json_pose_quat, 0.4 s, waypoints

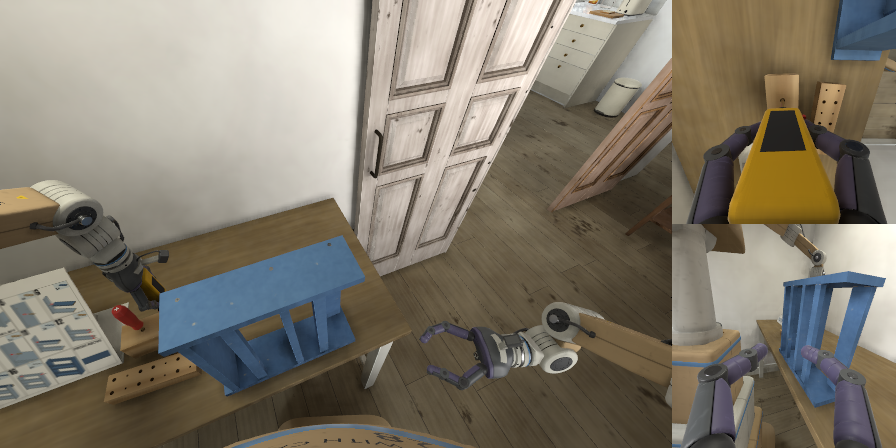R 250 -193 249, -1 100 1, 100 1 3, 39, tips 0 -27 146, 0 28 146. L 419 430 198, -1 -1 -100, -92 -40 2, 34, tips 0 25 145, 0 -26 146. Base. Camera 94 -2 813, 66 -2 -75, -4 -100 0
{"right": {"position": [0.250, -0.193, 0.249], "rotation": [0.496, -0.487, -0.508, -0.508], "gripper": 0.039, "thumb": [0.000, -0.027, 0.146], "index": [0.000, 0.028, 0.146]}, "left": {"position": [0.419, 0.430, 0.198], "rotation": [0.006, 0.837, -0.548, -0.004], "gripper": 0.034, "thumb": [0.000, 0.025, 0.145], "index": [0.000, -0.026, 0.146]}, "base": [0.000, 0.000, 0.000]}

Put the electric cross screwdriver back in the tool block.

{"right": {"rotation": [0.497, -0.487, -0.507, -0.509]}, "left": {"position": [0.419, 0.432, 0.193], "gripper": 0.020, "thumb": [0.000, -0.013, 0.126], "index": [0.000, 0.026, 0.113]}}
